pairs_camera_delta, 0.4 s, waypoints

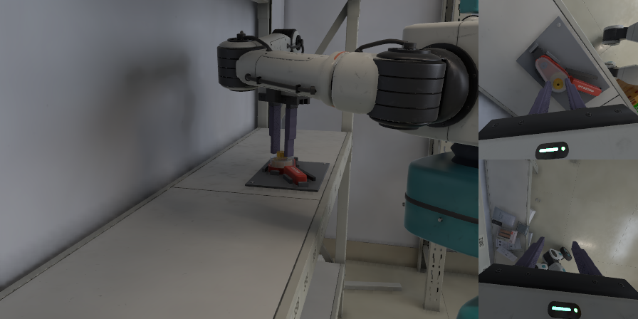R 593 -83 1233, 0 97 23, 97 6 -25, 71. L 106 -23 1144, 0 97 23, 65 18 -74, 36. Base. Camera 303, 0 -97 -23

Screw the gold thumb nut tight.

L: position x=+0 y=+0 z=+0 rotation rx=+0.0 ry=+1.3 rz=+0.3 grip=-36 | base forward=+0 left=+0 turn_left=+0.0
